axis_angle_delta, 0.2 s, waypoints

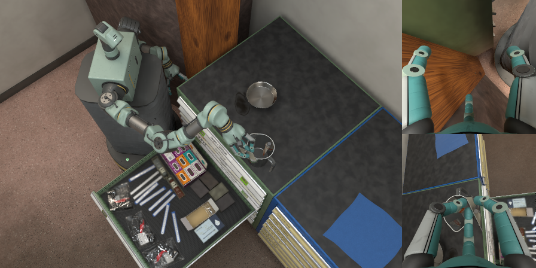R 689 -423 1229, 62 -31 -72, -78 -19 -59, 15, tips 0 -13 146, 16 9 149, -13 6 147. L 277 164 692, 45 -34 -82, -69 -72 -9, 142, tips 0 82 147, 71 -41 147, -71 -41 147. Camera 622 -989 2710, -8 38 -92, 99 12 -4

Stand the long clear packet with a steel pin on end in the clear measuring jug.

right position: 4.9 3.9 1.1; rotation: -0.22 -0.27 -0.94 1.0; gripper: 0.1; thumb: 0.0 0.1 0.0; index: -0.5 -0.3 -0.2; middle: 0.0 0.0 -0.1
left position: 0.0 0.0 0.0; rotation: -0.66 -0.73 -0.18 0.1
